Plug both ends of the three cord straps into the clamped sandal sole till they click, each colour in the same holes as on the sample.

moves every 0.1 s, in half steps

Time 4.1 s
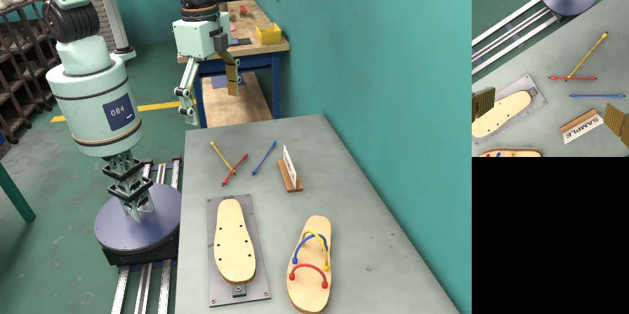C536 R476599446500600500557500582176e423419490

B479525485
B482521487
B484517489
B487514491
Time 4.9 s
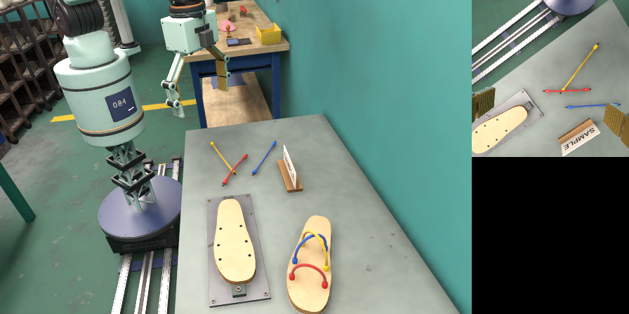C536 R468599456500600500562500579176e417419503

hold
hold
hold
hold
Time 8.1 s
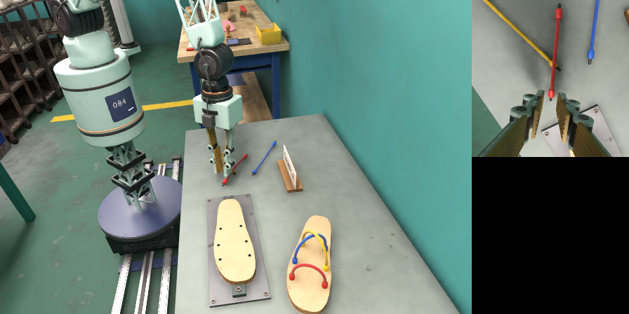C536 R477653449496600493586500449024e450458481

R503504503502498499500
R503506507505498498500
R504512509510498493500
R505516511516496491500
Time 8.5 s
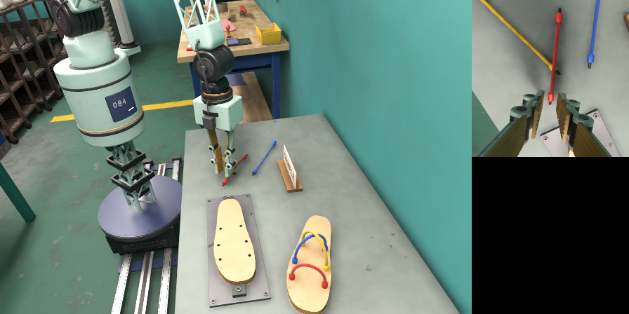C536 R477654450498600496587500450024e449459479

R507518512518494490500
R510520513516496491500
R509522511513498490500
R506524508510498493500
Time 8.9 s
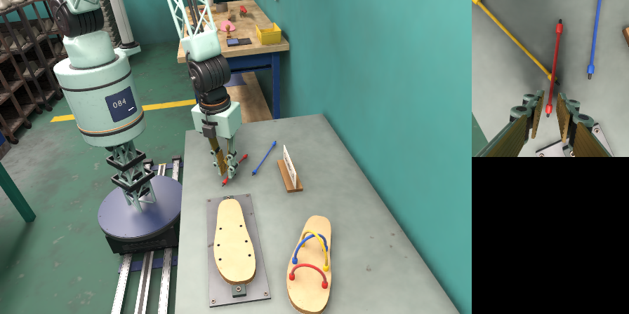C536 R479659453503600507588500453024e448463474

R502520505
R502514504
R500506500
hold
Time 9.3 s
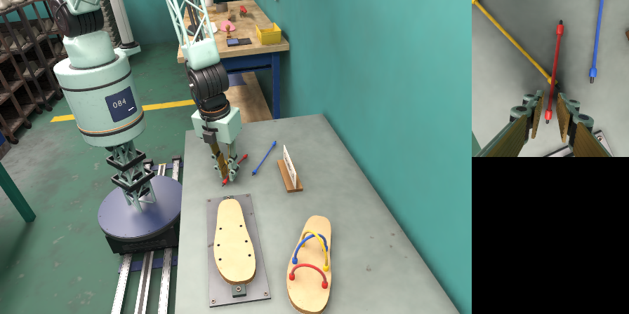C536 R479662453504599509588500453024e448466472

hold
hold
R500500500500500500476
hold
hold
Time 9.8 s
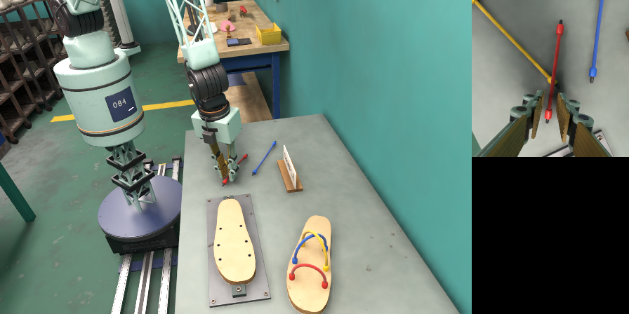C536 R479662453505599509588500453021e448466471

hold
hold
hold
R500496500
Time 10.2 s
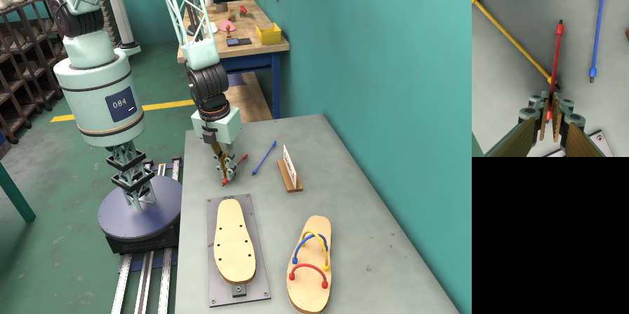C536 R479662453505599509588500453006e448466471

R499486498
R500468496501504497500
R500444489507512495500
R497430484513520494500
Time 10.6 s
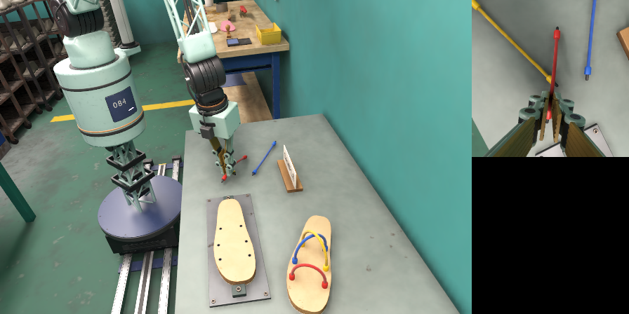C536 R479655452507599510586499450006e444461473

R497426473518526490500
R496428460520528487500
R494434446521528484500
R493446435522528480500
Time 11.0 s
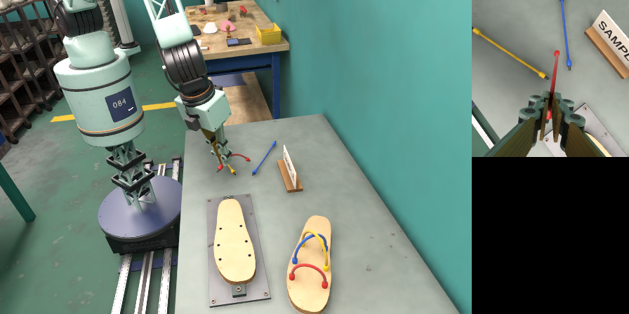C536 R478640445517597520575500434006e431452468

R495460424523528477500
R492472416522528475500
R493484414521526473500
R493492414518524472500
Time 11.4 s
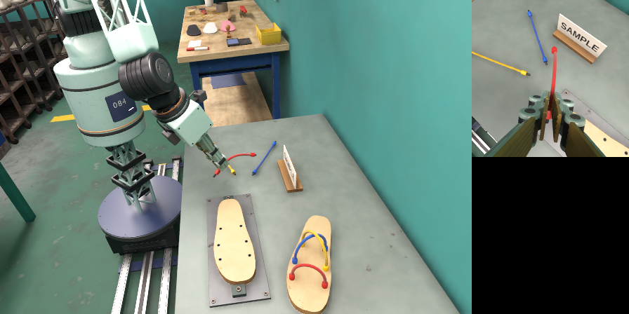C536 R477633428536589529561501420006e416456454

R492500412517524469500
R492504412516522467500
R492506412516522467500
R490506413516520467500
